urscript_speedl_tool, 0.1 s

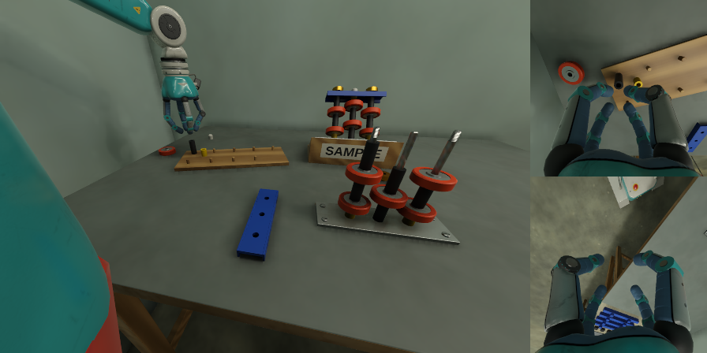R 398 -3 -87, 0 100 0, 42 0 91, 57, tips 0 -35 123, 35 0 123, 0 35 123, -35 0 123. L -215 128 493, 0 100 0, 83 0 56, 24, tips 0 19 123, 19 0 123, 0 -19 123, -19 0 123. Base. Head 44 30. Camera 215, 0 50 87, 100 0 0

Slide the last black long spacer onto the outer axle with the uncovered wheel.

speedl(in_tool([0.000, 0.000, 0.000, 0.00, 0.00, 0.00]), a=5) # right
rq_move(140) # right
set_thumb([0.000, 0.000, 0.000]) # right
set_index([0.000, 0.000, 0.000]) # right
set_middle([0.000, 0.000, 0.000]) # right
set_ring([0.000, 0.000, 0.000]) # right
speedl(in_tool([0.008, 0.008, 0.104, 0.00, 0.00, 0.00]), a=5) # left
rq_move(209) # left
set_thumb([0.000, 0.000, 0.000]) # left
set_index([-0.016, 0.000, 0.000]) # left
set_middle([0.000, 0.012, 0.000]) # left
set_ring([0.029, 0.000, 0.002]) # left
set_base([0.000, 0.000, 0.00])
set_head([0.00, 0.00])
